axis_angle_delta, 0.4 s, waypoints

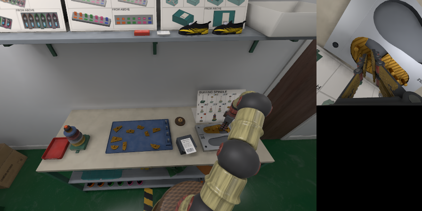R 477 -550 51, 0 1 -100, -50 87 0, 10. Base. Camera 55 160 951, 67 -21 -72, -30 -95 0

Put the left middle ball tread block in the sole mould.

position: 0.0 0.0 -0.1; rotation: -0.91 0.42 0.02 0.5; gripper: 2.1
base: 0.0 0.0 0.0
